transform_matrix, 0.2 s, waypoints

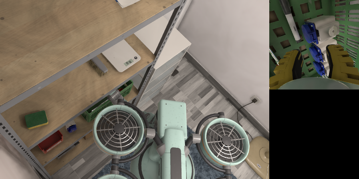R 557 402 139, 36 27 -89, 67 59 45, 45. Camera -230 385 1739, 45 -14 -88, 6 -98 19
matrix: -0.649 0.668 0.364 0.557 0.760 0.594 0.265 0.402 -0.039 0.449 -0.893 0.139; gripper: 0.045

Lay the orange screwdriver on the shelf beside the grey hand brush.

matrix: -0.624 0.694 0.359 0.570 0.748 0.664 0.017 0.363 -0.226 0.279 -0.933 0.109; gripper: 0.044
